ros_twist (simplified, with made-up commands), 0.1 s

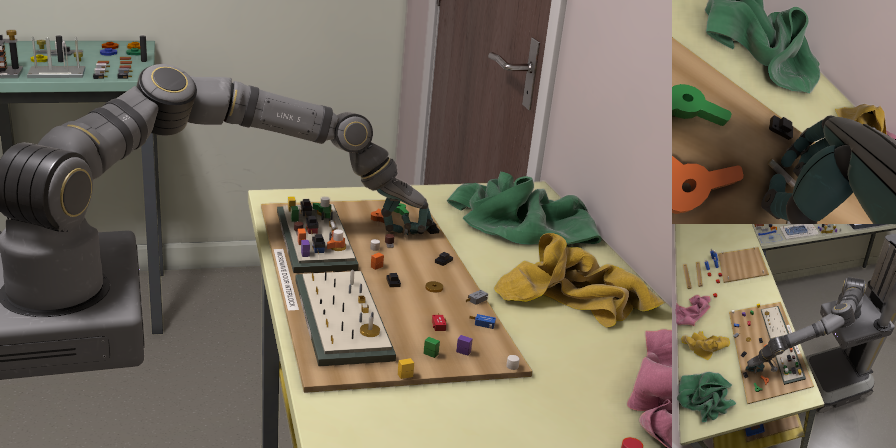R 640 179 7, 0 0 -100, 94 -35 0, 4, tips 15 27 90, 15 52 91, 5 37 62. Base. Camera 169 -1134 676, 23 88 -43, 97 -23 4

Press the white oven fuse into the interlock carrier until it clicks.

twist: {linear: {x: 0.000, y: 0.000, z: 0.000}, angular: {x: 0.00, y: 0.00, z: 0.00}}
gripper: {position: 0.008}
thumb: {thumb_x: 0.000, thumb_y: -0.016, thumb_z: 0.002}
index: {index_x: 0.002, index_y: 0.008, index_z: 0.013}
middle: {middle_x: 0.000, middle_y: 0.000, middle_z: 0.000}
cmd_vel: {linear: {x: 0.000, y: 0.000}, angular: {z: 0.00}}
